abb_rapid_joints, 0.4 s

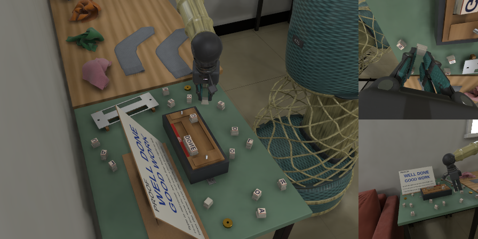R joints 111 15 71 105 113 90 19, 599 70 89, -14 -28 -95, 90 -43 -1, 19. Torso joints 478. Camera 973 863 822, -24 -67 -70, -94 35 -2
MoveAbsJ [111.2,14.9,71.4,105.3,113.4,89.9,18.7], vmax, fine, tool0;
g_MoveTo 18.8;
Set_torso [478.2];

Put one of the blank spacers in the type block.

MoveAbsJ [111.6,8.0,74.4,92.9,111.8,94.8,2.0], vmax, fine, tool0;
g_MoveTo 0.0;
